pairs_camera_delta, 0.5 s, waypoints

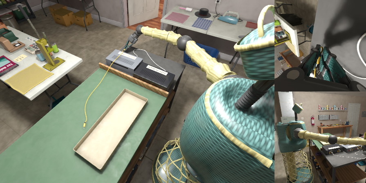R -116 -448 1475, -63 63 46, 75 66 12, 10. Base. Camera 919, 0 -63 -78

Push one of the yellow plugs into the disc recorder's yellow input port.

position x=-13 y=+9 z=-2 rotation rx=+9.7 ry=+15.9 rz=-3.1 grip=-10 | base forward=+0 left=+0 turn_left=+0.0
